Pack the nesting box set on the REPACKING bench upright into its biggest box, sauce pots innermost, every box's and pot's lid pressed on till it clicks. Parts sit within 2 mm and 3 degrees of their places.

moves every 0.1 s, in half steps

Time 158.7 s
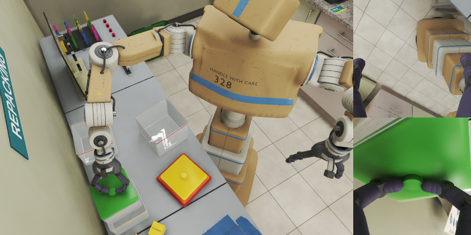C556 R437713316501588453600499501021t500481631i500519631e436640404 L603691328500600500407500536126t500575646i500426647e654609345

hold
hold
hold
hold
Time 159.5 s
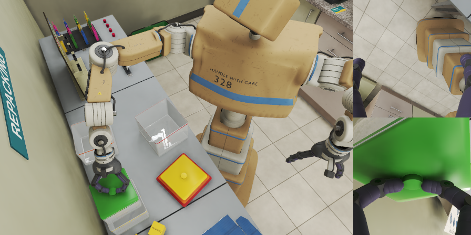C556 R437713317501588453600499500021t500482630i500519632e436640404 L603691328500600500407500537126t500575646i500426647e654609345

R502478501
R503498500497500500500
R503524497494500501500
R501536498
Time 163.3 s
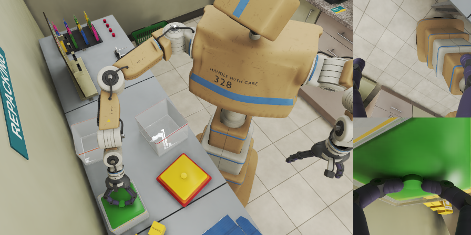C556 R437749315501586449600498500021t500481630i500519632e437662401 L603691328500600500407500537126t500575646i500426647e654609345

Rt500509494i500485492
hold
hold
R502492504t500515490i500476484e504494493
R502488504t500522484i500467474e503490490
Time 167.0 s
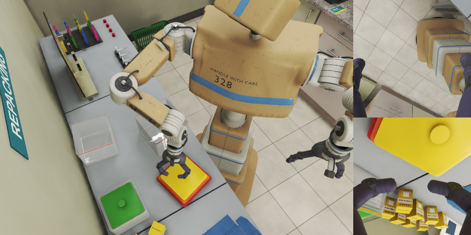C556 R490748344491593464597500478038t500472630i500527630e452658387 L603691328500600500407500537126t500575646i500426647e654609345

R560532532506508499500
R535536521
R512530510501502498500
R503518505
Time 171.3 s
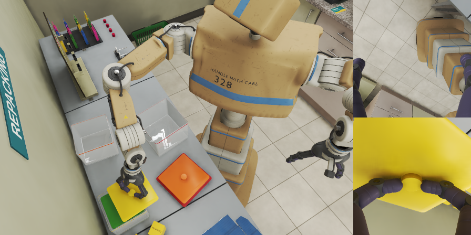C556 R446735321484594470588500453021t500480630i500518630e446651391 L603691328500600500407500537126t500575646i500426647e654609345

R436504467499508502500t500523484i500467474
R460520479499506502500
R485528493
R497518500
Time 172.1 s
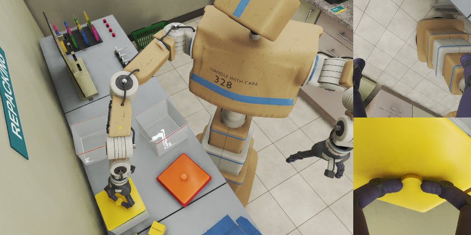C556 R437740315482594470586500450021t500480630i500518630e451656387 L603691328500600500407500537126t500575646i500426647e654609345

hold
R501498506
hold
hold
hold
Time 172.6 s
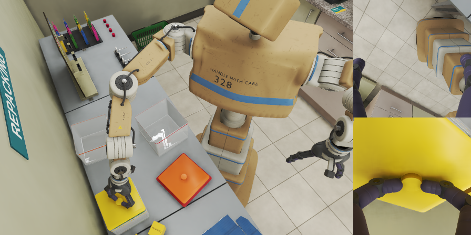C556 R437740315482594470586500450021t500480630i500518630e450656387 L603691328500600500407500537126t500575646i500426647e654609345

R502510507503502500500
R502522507
R502524504502502501500
R502520504
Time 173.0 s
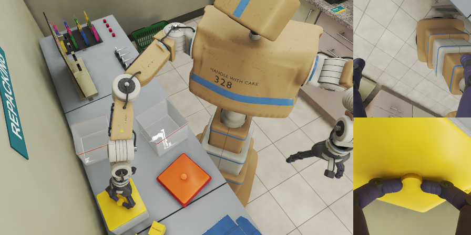C556 R437745316482594472586502449021t500480630i500518630e452658386 L603691328500600500407500537126t500575646i500426647e654609345

R502516504
R500514503
R500520503t500513492i500480488
R500524503501500498500t500516491i500477486
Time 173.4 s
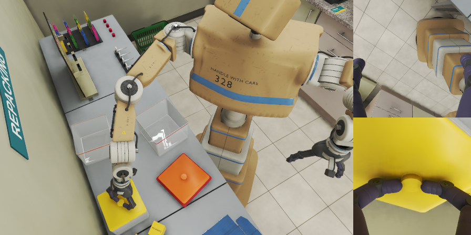C556 R437747315481594472586502448022t500480629i500518629e454660385 L604691329500600500407500537126t500575646i500426647e654609345

Rt500518490i500474484
R499520504t500520490i500471482
Rt500522488i500469479
Rt500523487i500467477
hold
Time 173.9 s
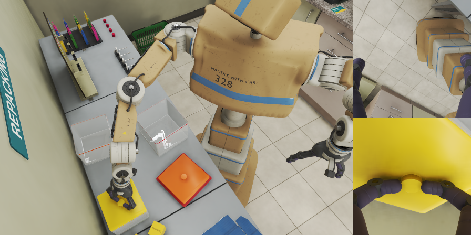C556 R437747315481594472585501448022t500480628i500518628e454661385 L604691329500600500407500537126t500575646i500426647e654609345

B499500499
B498501496
B496501493
B495501491
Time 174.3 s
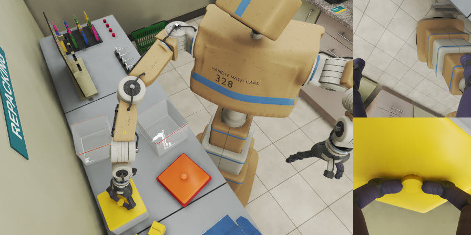C556 R437747316481594472585501447022t500480628i500519628e455661387 L603691328500600500407500538126t500575646i500426647e654609345

B494501489
B492502487
R496520515 B491502485
B491502484
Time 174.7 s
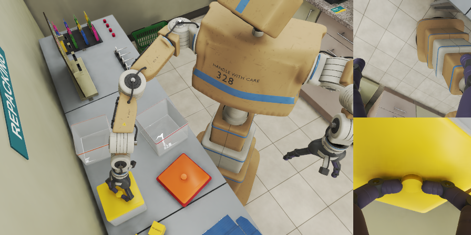C556 R434747325480594472583501444022t500480628i500519629e455661394 L601691330500600500409500542126t500575646i500426647e652609344

B490502484
B490502484
B490503484
B491503484
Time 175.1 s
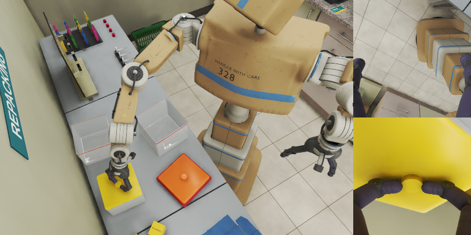C556 R432747335479594473580501440022t500480628i500519629e457661403 L599691332500600500411500546126t500575646i500426647e651609343

B492502485
B493501488
B493501490
B495501491
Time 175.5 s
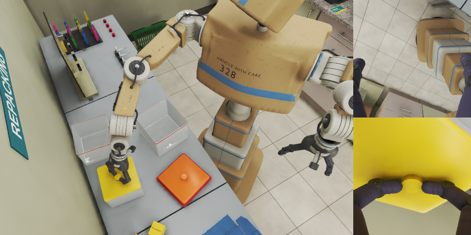C556 R430747343478594474577501437022t500480628i500519629e458661410 L597691333500600500413500549126t500575646i500426647e649609343

B497501493
B498501496
B498501497
B495501492
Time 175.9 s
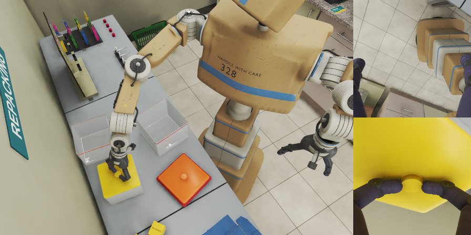C556 R430747345478594475577501436022t500480628i500519629e458661412 L596691333500600500414500551126t500575646i500426647e649609342

B492501488
B494501491
hold
hold
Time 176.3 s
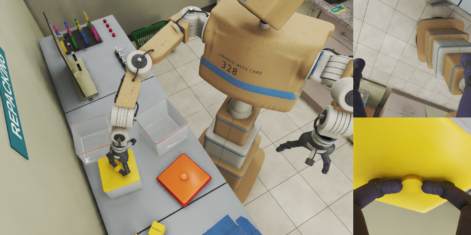C556 R429747351477594475575501434022t500480628i500519629e459661417 L596691335500600500415500553126t500575646i500426647e648609342

R500488500500500500500
R501472503
R501454503
R503436506t500523483i500467473
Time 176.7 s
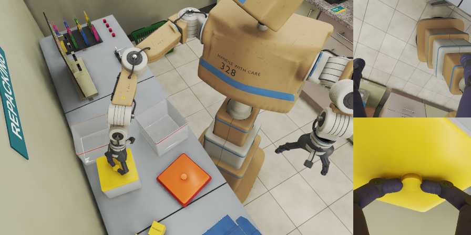C556 R429741350477594475575501434021t500480630i500518631e457658418 L595691334500600500415500553126t500575646i500426647e648609342

R506410506 L505496507
R503394506
R496390511
R488396521
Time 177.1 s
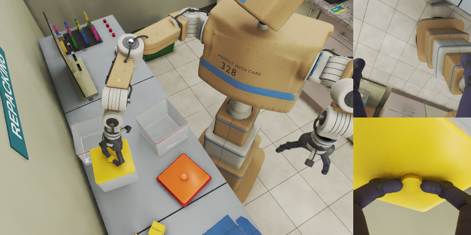C556 R428720352477594475575501434021t500480630i500518631e455646421 L595691335500600500415500553126t500575646i500426647e649609342

R473406540
R457424559500498500500e477450544
R444450574e470462557
R435468585e466478564
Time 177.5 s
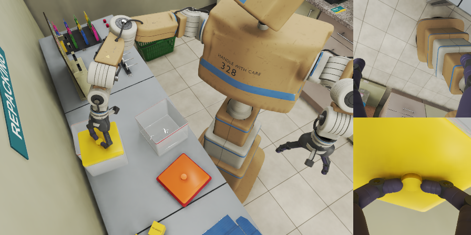C556 R417706365477594475576501435021t500480630i500518631e449635432 L595691335500600500415500553126t500575646i500426647e649609342

R433478586501498498500e470490561
R435482582e475496557
R436482583500498500500e477498552
R440484581e483500550
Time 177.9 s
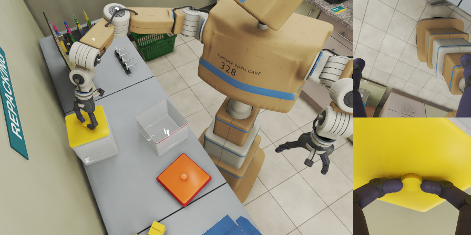C556 R402703383478594474577500436021t500480630i500518631e442634447 L595691335500600500415500553126t500575646i500426647e649609342

R447496573502498501500e487506539
R455508559e491510525
R475522536e493514512
R494526515e495516504
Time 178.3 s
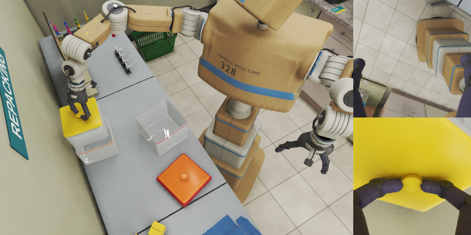C556 R393707393478594475577501437021t500480630i500518631e439636455 L595691335500600500415500553126t500575646i500426647e649609342

R501516505e498512499
Re501504494
hold
hold
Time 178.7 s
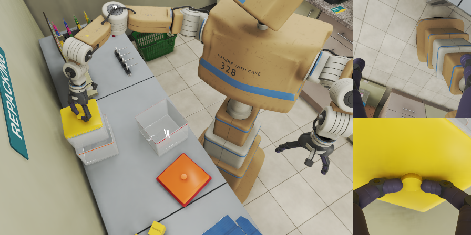C556 R393709394478594475577501436021t500480630i500518631e439637456 L595691335500600500415500552126t500575646i500426647e649610342

hold
hold
hold
R507492499
hold
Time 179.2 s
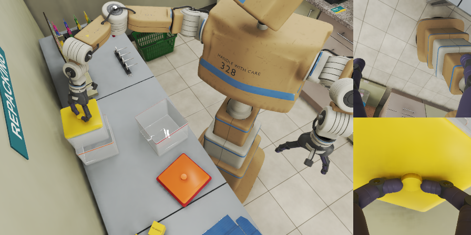C556 R393709393478594475577501436021t500480630i500518631e439637456 L595691335500600500415500553126t500575646i500426647e649609342

hold
R503494502
hold
R503488502
R505480503
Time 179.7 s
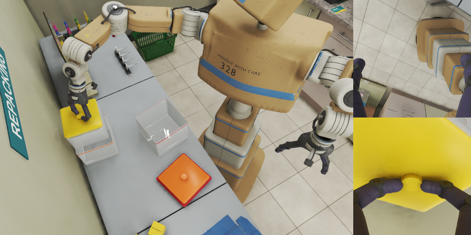C556 R393708393478594475577501436021t500480630i500518631e439637456 L595691335500600500415500553126t500575646i500426647e649609342

R506482501
R506496501
R504502500
hold
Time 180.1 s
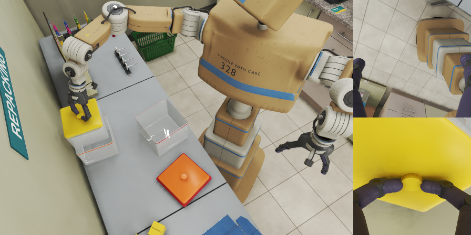C556 R393708393478594475577501436021t500480630i500518631e439637456 L595691335500600500415500553126t500575646i500426647e649609342

hold
R505494503
hold
hold
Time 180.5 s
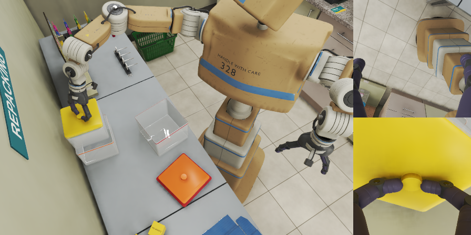C556 R393708393478594475577501436021t500480630i500518631e439637456 L595691335500600500415500553126t500575646i500426647e649609342

hold
R506508501
R508524502
R506530501
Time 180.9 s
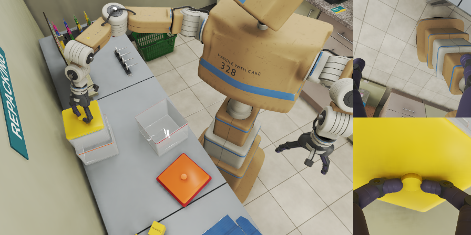C556 R394713393478594475577501436021t500480630i500518631e438639456 L595691335500600500415500553126t500575646i500426647e649609342

R504528500499500502500
R505532503
R505538503
R503546502
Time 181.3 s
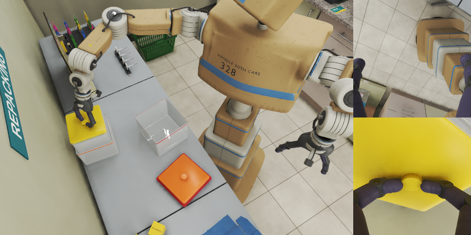C556 R394722393478594475577501436021t500480630i500518631e437643457 L595691335500600500415500553126t500575646i500426647e649609342

R503552502
R503554502
R504554500
R506552501
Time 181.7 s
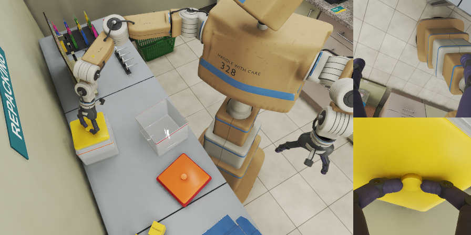C556 R394736393478594475577501436021t500480630i500518631e437650456 L595691335500600500415500553126t500575646i500426647e649609342

R505550503
R503536502e503516483
R503522502
R505506503
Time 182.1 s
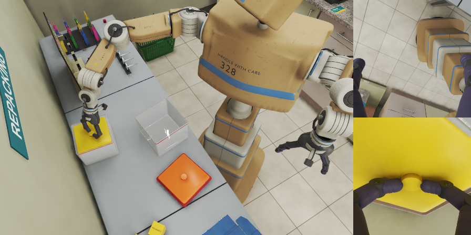C556 R394744393478594475577501436021t500480630i500518631e437654454 L595691335500600500415500553126t500575646i500426647e648609342

R505498503
hold
hold
hold
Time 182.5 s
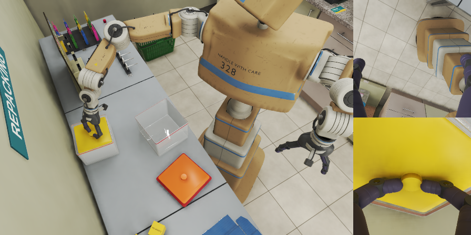C556 R394744393478594475577501436021t500480630i500518631e437655454 L595691335500600500415500553126t500575646i500426647e648609342

hold
R503490502
hold
hold
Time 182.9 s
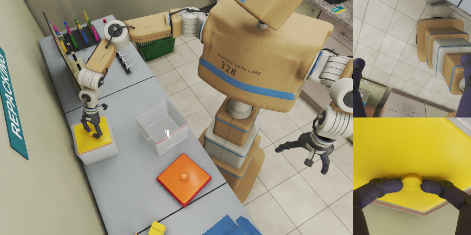C556 R394744393477594475577501436021t500480630i500518631e437655454 L595691335500600500415500553126t500575646i500426647e648609342

hold
R502496501t500520486i500470477
R502500501t500517489i500474482
R503502502t500513491i500479486
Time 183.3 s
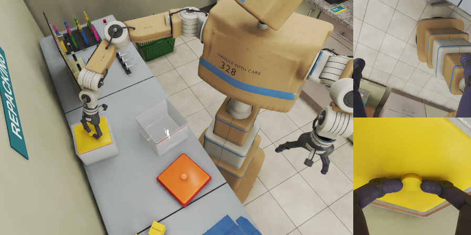C556 R394745393478594475577501436021t500480630i500518631e437655453 L595691335500600500415500553126t500575646i500426647e648609342

R503500502t500512493i500481488
Rt500510494i500483490
Ri500484490
Ri500483490
Rt500512493i500482489
R503500502t500509495i500486492
Rt500503499i500495498
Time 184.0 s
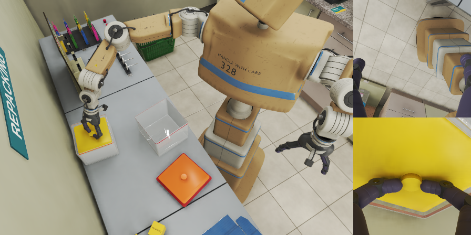C556 R394745393477594474577501436021t500480630i500518630e437655453 L595691335500600500415500553126t500575646i500426647e648609342

R503498502t500499500i500501500
Rt500497500i500503500
Rt500496500i500504500
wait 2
Rt500498500i500502501
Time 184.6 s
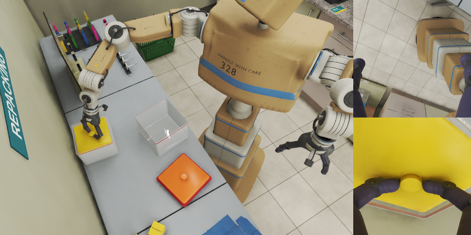C556 R394745393477594475577501436029t500476630i500521630e437655453 L595691335500600500415500553126t500575646i500426647e648609342

Ri500502501
R503494502i500503501
R503492502
R502490501t500501500
R502488501t500502500i500500499
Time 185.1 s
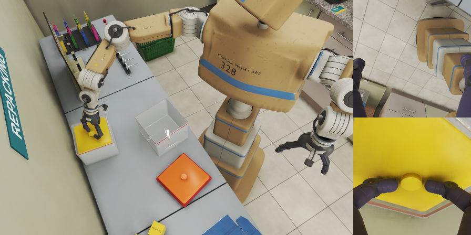C556 R394745393478594475577501436032t500475630i500523631e437655453 L595691335500600500415500553126t500575646i500426647e648609342

Ri500499500
hold
hold
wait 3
R502498504
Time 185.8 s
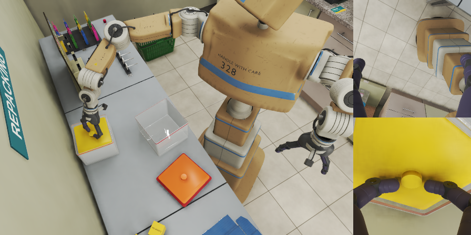C556 R394744393477594475577501436029t500476630i500523631e437655454 L595691335500600500415500553126t500575646i500426647e648609342

hold
hold
hold
R503480502t500496500i500504500
R507462499
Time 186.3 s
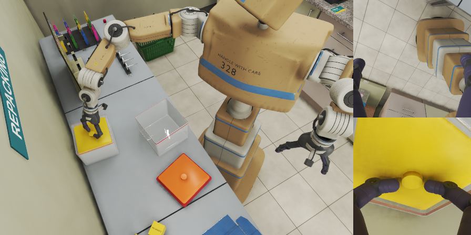C556 R394743394477594475577501436031t500476630i500523631e437654454 L595691335500600500415500553126t500575646i500426647e648609342

R519448495
R537444487501496498500
R562464476501492498500
R583490467500490500500
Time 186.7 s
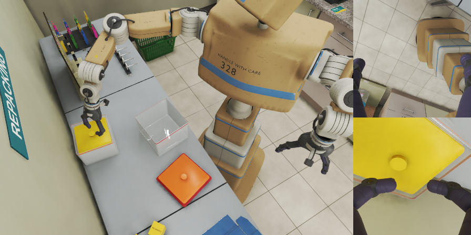C556 R401734390479594474579501439037t500473630i500526631e437649456 L595691335500600500415500553126t500575646i500426647e648609342

R593504461500490500500
R596510460500490500500e507500472
R595514462501490498500e509502464
R594514464501488498500e511502460
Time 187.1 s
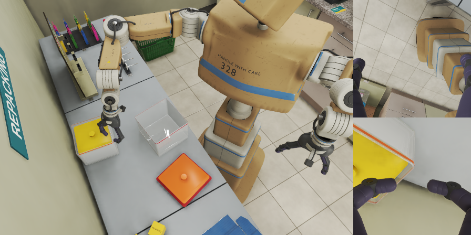C556 R422736381480594473583501445037t500473630i500526631e438649451 L595691335500600500415500552126t500575646i500426647e648610342

R595512462498488499500
R595514462498488499500
R593514461501488498500
R593514461501488498500
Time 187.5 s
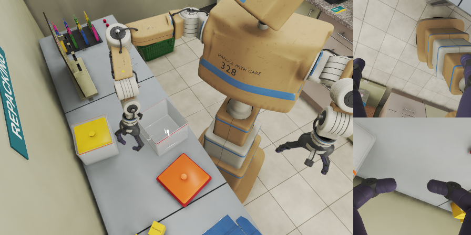C556 R443740373483594471588501453037t500473630i500526631e442651441 L595691335500600500415500553126t500575646i500426647e648609342

R595512462498490499500
R592512463498490499500e535508439
R592512463500488500500
R595514462500488500500
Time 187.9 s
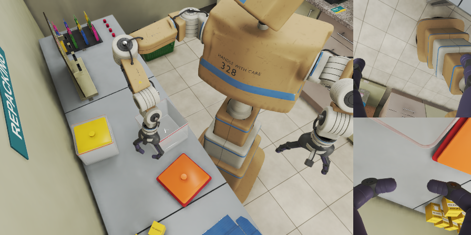C556 R463743364486594469592501460037t500473630i500526631e449653427 L595691335500600500415500553126t500575646i500426647e648609342

R592514463498490499500
R593512461498490499500
R592514463498488499500
R592516465498488499500e562514448
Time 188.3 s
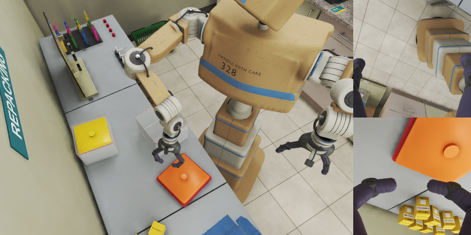C556 R484747355489594468595500468037t500473630i500526631e461657414 L595691335500600500415500553126t500575646i500426647e648609342

R579524471500490500500
R565534475500492500500
R538538485
R514532496
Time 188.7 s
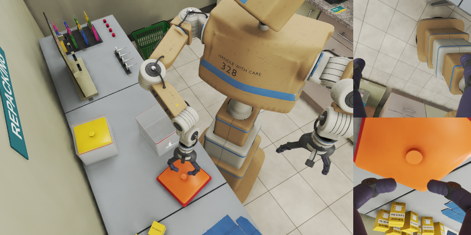C556 R498754349491594468596501473037t500473630i500526631e472662407 L596691334500600500415500553126t500575646i500426647e648610342

R503518502
hold
hold
hold
hold
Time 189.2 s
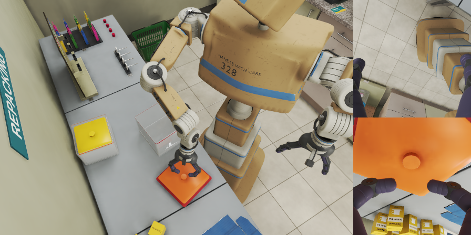C556 R499757348491594467596500473037t500473630i500526631e473664407 L595691334500600500415500553126t500575646i500426647e648610342

hold
R495498504
hold
hold
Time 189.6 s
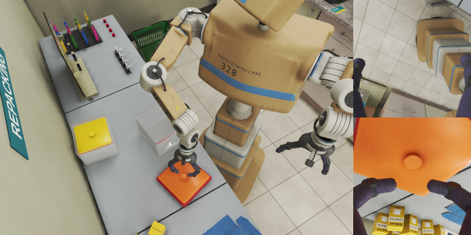C556 R498757349491594467596500473037t500473630i500526631e473664407 L595691335500600500415500553126t500575646i500426647e648610342

hold
R500512504
R500526504498498499500
R500534504
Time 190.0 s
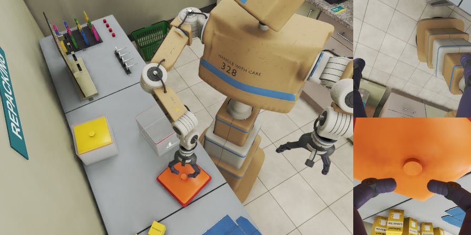C556 R498761349491594467597500474037t500473630i500526631e473666407 L595691334500600500415500553126t500575646i500426647e648610342

R500536504
R500532504
R498522503
R499508502
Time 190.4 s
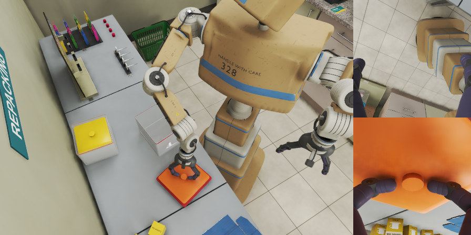C556 R498767349492594467597500474037t500473630i500526630e474671407 L595691335500600500415500553126t500575646i500426647e648610342

hold
R500500504i500501500
hold
Rt500507500i500496500
Rt500506500
hold
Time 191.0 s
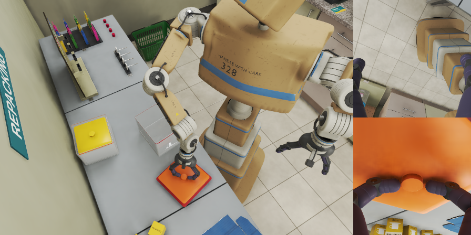C556 R498768349492594467597500474029t500478630i500523630e474672408 L595691335500600500415500553126t500575646i500426647e648610342

Ri500496501
Rt500501501i500496501
Rt500502501i500496501
Rt500503500i500495500
Rt500498500i500498500
Rt500507496i500487493
Rt500516491i500475484
